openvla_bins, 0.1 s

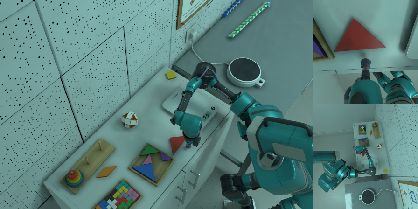R 136 178 1460, -1 56 83, 49 -72 49, 0. Camera 1326, 1 -56 -83

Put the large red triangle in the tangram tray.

116 121 127 128 128 128 255
